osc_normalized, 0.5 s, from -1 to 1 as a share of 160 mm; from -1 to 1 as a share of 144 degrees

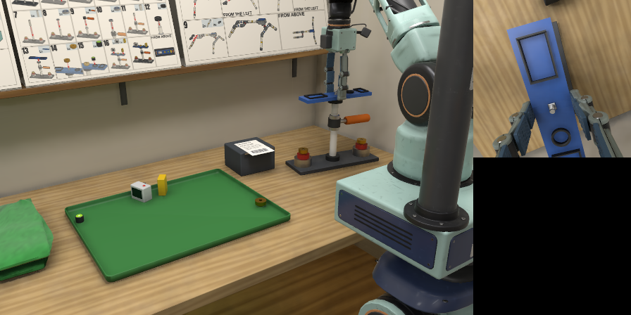R 567 -274 235, 0 0 -100, 98 -18 0, 53. Base. Camera -451 705 568, 79 -49 -36, -53 -85 -2

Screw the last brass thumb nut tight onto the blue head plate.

[0.002, 0.002, 0.000, 0.000, 0.000, 0.000, 0.02, 0.000, 0.000, 0.000]
